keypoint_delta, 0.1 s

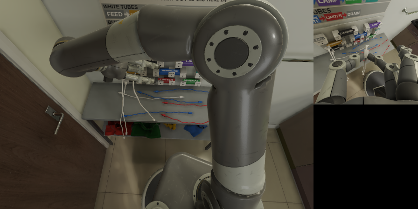R -90 478 461, 50 68 53, 82 -18 -55, 7, tips 0 -16 175, 30 95 176, 0 14 177, -30 95 176. Base. Head 22 60. Camera 1780, 0 86 50, 100 0 0

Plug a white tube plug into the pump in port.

R469513466497503495487504507t500522490i500500500m500466481r500501499 B500500500
